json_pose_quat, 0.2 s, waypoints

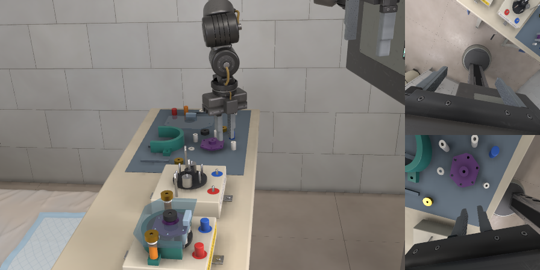R 438 -231 74, 1 0 -100, -97 -24 -1, 23. L 256 142 403, 0 0 -100, 0 -100 0, 110. Base. Camera 684 932 623, -14 -90 -42, -98 18 -4
{"right": {"position": [0.438, -0.231, 0.074], "rotation": [0.002, -0.787, 0.617, -0.003], "gripper": 0.023}, "left": {"position": [0.256, 0.142, 0.403], "rotation": [0.001, 1.000, 0.000, 0.000], "gripper": 0.110}, "base": [0.000, 0.000, 0.000]}

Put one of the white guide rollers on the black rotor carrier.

{"right": {"position": [0.407, -0.278, 0.057], "rotation": [0.000, -0.849, 0.529, -0.002]}, "left": {"rotation": [0.000, 1.000, 0.000, 0.000]}}
